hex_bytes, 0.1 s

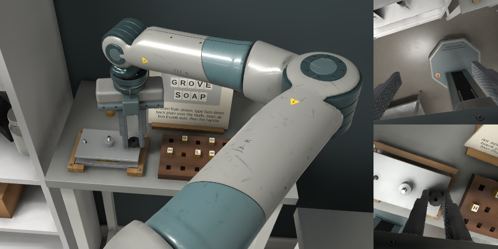R -83 658 580, 0 100 0, 99 0 13, 24. L -424 378 412, 0 100 0, 98 0 -19, 128. Camera 1611, 4 72 70, 100 -6 0

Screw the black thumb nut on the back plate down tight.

80080180080C804AA9FF0800800800800800800000
